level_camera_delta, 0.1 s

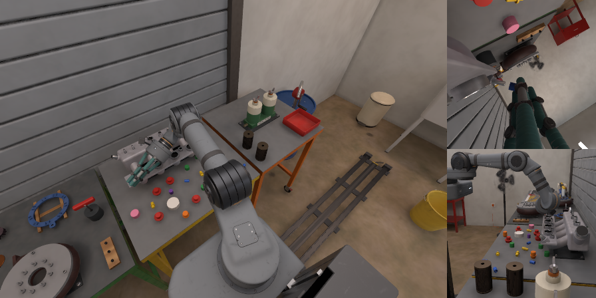R -383 723 438, -60 34 -73, 80 22 -55, 16. Base. Camera 1717, 0 76 65, 100 0 0

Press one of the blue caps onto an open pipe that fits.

R500501500500501500484
